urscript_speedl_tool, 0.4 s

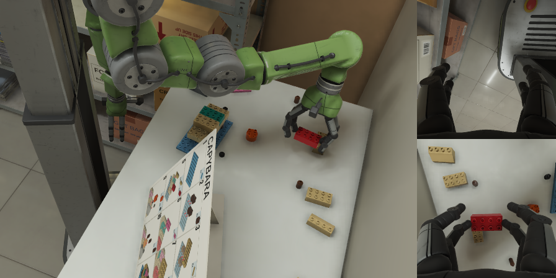R 309 909 724, -13 97 -23, -88 -1 48, 75, tips 18 -45 147, 18 45 147, -18 37 147, -18 -38 147. L -251 1291 1069, -9 99 12, 8 13 -99, 126, tips 18 74 147, 18 -74 147, -18 -74 147, -18 74 147. Base. Camera 1815, 5 79 61, 100 -6 0

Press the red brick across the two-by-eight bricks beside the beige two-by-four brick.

speedl(in_tool([0.005, 0.096, 0.003, 0.31, 0.01, -1.10]), a=5) # right
rq_move(104) # right
set_thumb([0.000, 0.000, 0.000]) # right
set_index([0.000, 0.000, 0.000]) # right
set_middle([0.000, 0.000, 0.000]) # right
set_ring([0.000, 0.000, 0.000]) # right
speedl(in_tool([0.000, 0.000, 0.000, 0.00, 0.00, 0.00]), a=5) # left
rq_move(0) # left
set_thumb([0.000, 0.000, 0.000]) # left
set_index([0.000, 0.000, 0.000]) # left
set_middle([0.000, 0.000, 0.000]) # left
set_ring([0.000, 0.000, 0.000]) # left
set_base([0.000, 0.000, 0.000])
